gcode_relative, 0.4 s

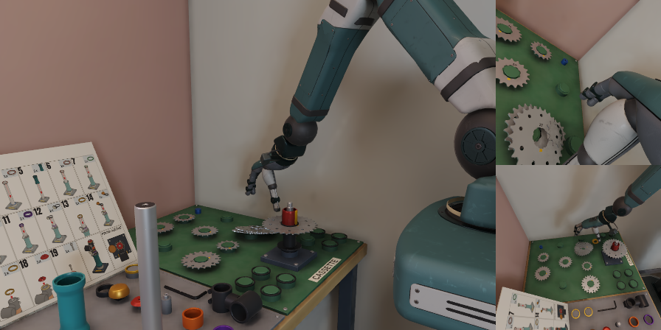R 587 -208 102, 9 -4 -100, 91 -39 9, 96, tips 15 -19 120, 22 110 123, 4 111 123. Base. Camera 18 632 405, 58 -79 -20, -81 -59 -1

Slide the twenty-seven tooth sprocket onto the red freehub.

G91 G1 X14.2 Y-10.2 Z-12.3 A-1.1 B-2.6 C-0.3 S78.6
M100 (thumb) -0.1 13.6 2.0
M100 (index) -0.1 -17.0 0.8
M100 (middle) 0.1 -15.3 0.9
